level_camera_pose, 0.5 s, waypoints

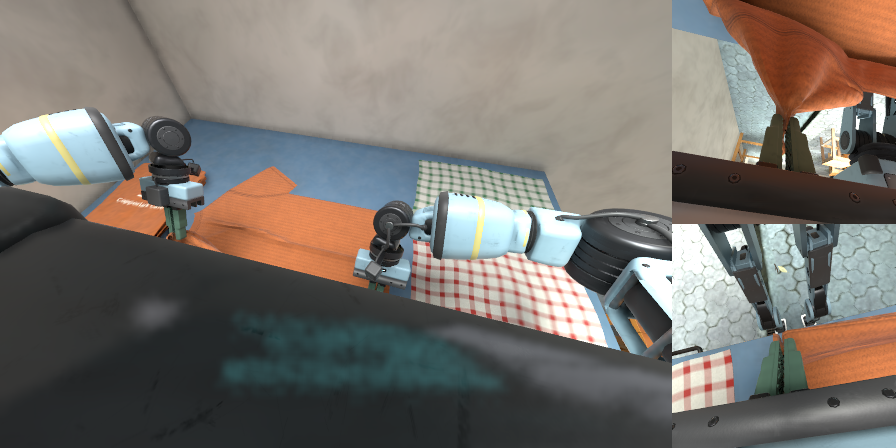R 82 527 151, -16 82 -55, -96 0 27, 4. L -361 428 282, -15 83 -54, 97 1 -26, 6. Base. Head 14 54. Camera 1425, 0 81 58, 100 0 0
R521632288484582445404500527004 L410607320485583446597501474006 B500500500 E500500

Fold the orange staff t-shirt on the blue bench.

R521632288484582445404500527001 L410607321485583446597501474007 B498500500 E500499
